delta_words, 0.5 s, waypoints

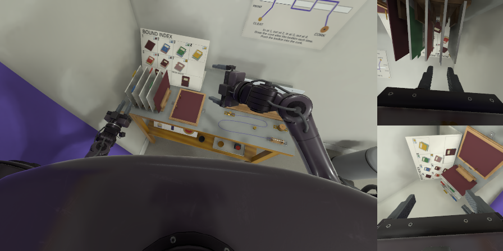R 99 433 382, -50 50 71, -5 80 -60, 110. L -323 632 418, 28 0 96, -96 0 28, 30. Base. Camera 787, 0 91 42, 100 0 0

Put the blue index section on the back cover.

R down 74 L down 74 B500500500
